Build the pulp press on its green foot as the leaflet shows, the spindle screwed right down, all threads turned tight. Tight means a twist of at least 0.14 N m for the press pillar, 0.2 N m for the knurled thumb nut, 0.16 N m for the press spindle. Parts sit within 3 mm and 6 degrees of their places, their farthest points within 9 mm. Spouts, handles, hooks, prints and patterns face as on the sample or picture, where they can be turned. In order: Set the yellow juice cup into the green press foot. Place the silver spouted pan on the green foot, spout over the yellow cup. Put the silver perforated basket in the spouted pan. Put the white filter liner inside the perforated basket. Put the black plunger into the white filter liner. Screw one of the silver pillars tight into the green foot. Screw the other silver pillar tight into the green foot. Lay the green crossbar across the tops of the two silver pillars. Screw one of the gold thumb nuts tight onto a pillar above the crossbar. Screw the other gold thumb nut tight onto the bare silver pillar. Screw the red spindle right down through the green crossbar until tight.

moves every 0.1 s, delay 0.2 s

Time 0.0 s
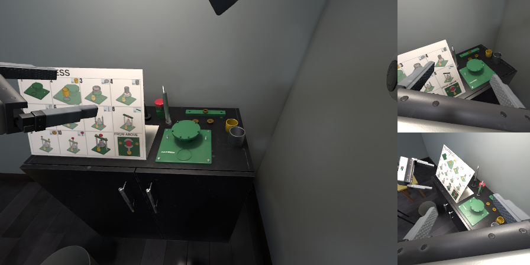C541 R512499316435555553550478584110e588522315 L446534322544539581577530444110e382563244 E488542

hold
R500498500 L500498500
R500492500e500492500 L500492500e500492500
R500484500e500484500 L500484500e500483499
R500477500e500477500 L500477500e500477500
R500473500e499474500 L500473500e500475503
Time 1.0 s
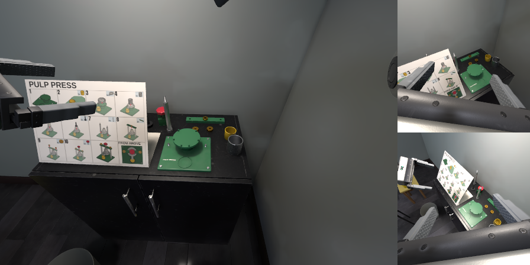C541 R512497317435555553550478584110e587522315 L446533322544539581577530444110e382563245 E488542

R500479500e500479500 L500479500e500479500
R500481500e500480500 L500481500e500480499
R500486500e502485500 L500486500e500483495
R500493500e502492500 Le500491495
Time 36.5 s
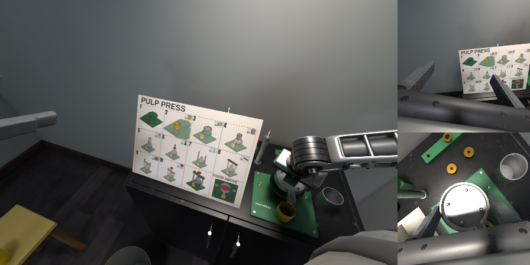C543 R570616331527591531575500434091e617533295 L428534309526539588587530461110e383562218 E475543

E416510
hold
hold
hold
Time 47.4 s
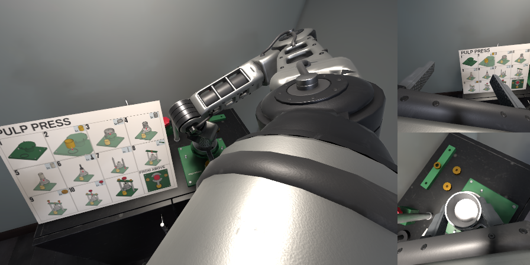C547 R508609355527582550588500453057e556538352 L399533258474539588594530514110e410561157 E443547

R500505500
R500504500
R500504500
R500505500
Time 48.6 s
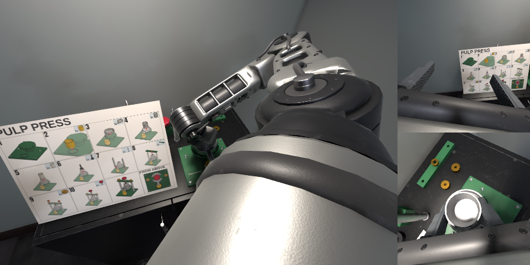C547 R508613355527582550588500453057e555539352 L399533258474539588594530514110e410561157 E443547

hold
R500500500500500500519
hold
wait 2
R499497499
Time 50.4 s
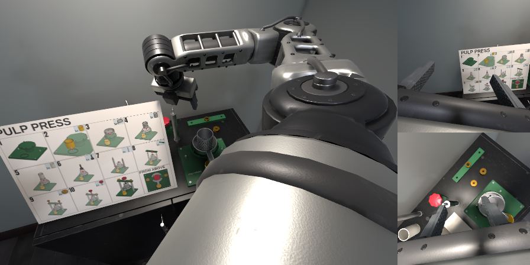C547 R489583364515589543595500468068e552533354 L399533258474539588594530514110e410561157 E443547

R453495506496481501500e470499505
R453496504496482501500e468502504
R454499502496482500500e469501503
R454499501496481500500
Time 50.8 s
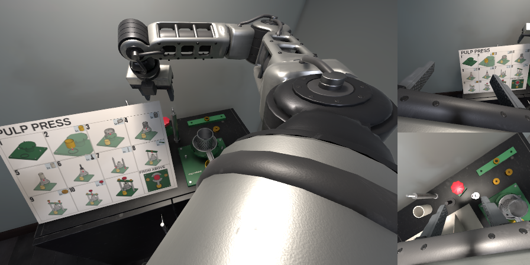C547 R467580368501592539600500498068e540534357 L399533258474539588594530514110e410562157 E443547

R453498500496481500500
R454500499496481499500
R454503500496482499500
R455508500496482499500
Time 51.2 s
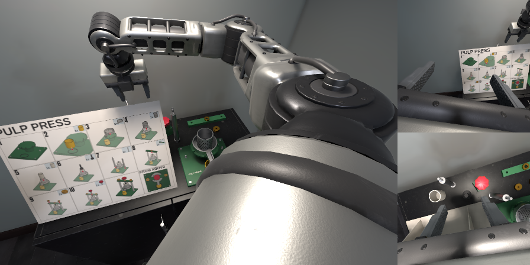C547 R447579369492594532597500526068e525534357 L399532258474539588594530514110e410561158 E443547

R458516500496481499500
R463524501496481498500
R472533501496482498500
R479538501497482498500
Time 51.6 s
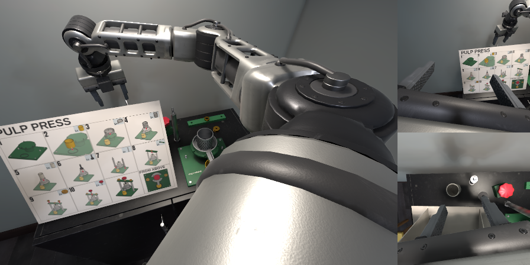C547 R429584369487596523586500551068e510536355 L399533258474539588594530514110e410561158 E443547

R487541501498482498500
R492540501499483499500
R495535501500486500500
R496529501501488500500
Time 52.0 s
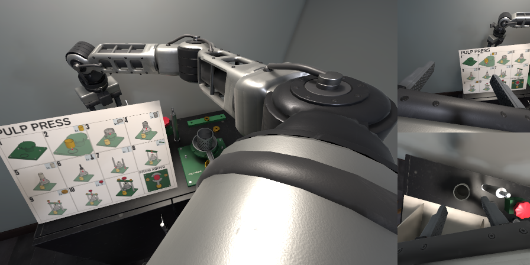C547 R420600369485598514570500572068e500541351 L399533258474539588594530514110e410561158 E443547

R496522501500490500500
R497516501500493501500
R498508500
R500503500
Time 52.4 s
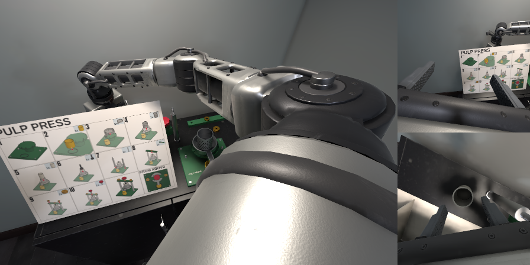C547 R419611369483598512557500582068e498547348 L399533258474539588594530514110e410561158 E443547

R500500500
hold
R500501500
R499509501500500499500
R497517501500499499500
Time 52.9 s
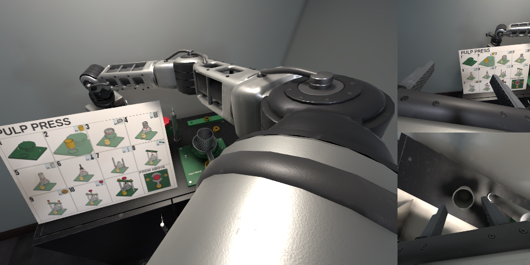C547 R418613369482598512555500583068e498548348 L399533258474539588594530514110e410561158 E443547

R497519501
R497517502
R498513502
R499510501
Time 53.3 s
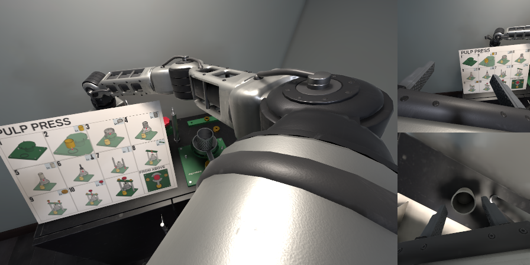C547 R417619370483598511555500584068e495550346 L399533258474539588594530514110e410561158 E443547

hold
hold
hold
hold
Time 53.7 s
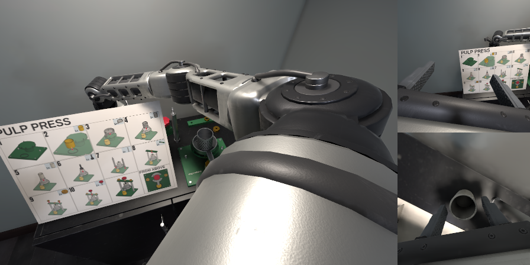C547 R417623370483598512555500584068e494552344 L399533258474539588594530514110e410561158 E443547

R499500500500500500479
hold
R500500500
hold
hold
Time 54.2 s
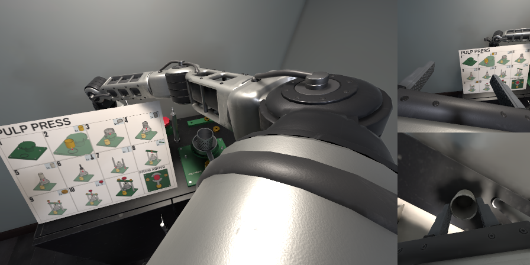C547 R417623370483598512555500584049e493552344 L399533258474539588594530514110e410561158 E443547

hold
R500490500
R503479500
R511468499500501500500
R520463497500502500500
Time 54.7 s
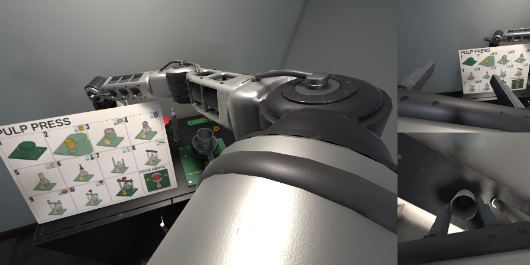C547 R417621370483598512555500584049e494552345 L399533258474539588594530514110e410561157 E443547

R527459496500503500500
R531459496499504500500
R532459496499504500500
R533459496500503500500
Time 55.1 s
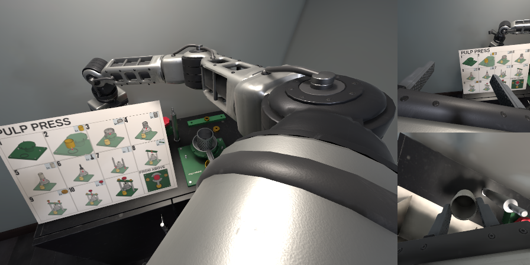C547 R423608370483598512556499583049e505545352 L399533258474539588594530514110e410561157 E443547

R535460496500503499500
R536461496499504499500
R537463498499504500500
R539465500499504500500
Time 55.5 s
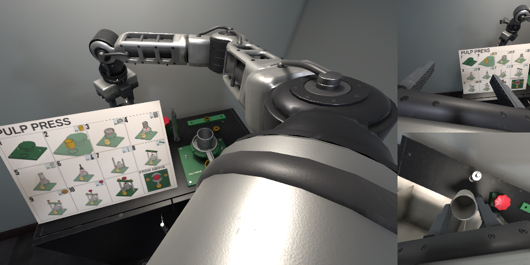C547 R436591368483598513560500580049e520538357 L399533258474539588594530514110e410561158 E443547

R542470501500504499500
R545475501500503499500
R548484498499503500500
R550493494499504500500
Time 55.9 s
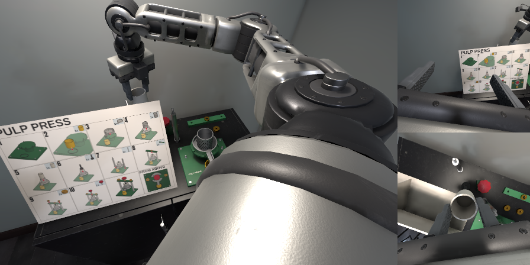C547 R455574367484598514566500575049e535533357 L399533258474539588594530514110e410561158 E443547

R551502489500504500500
R550507486500503499500
R548511484499503499500
R546513484499504500500
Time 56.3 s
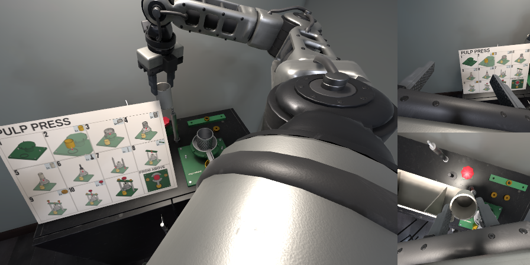C547 R473570366485598515569500572049e555530353 L399533258474539588594530514110e410561157 E443547

R543516483500503500500e543493471
R538517484500503500500
R529518485
R521520487499502499500
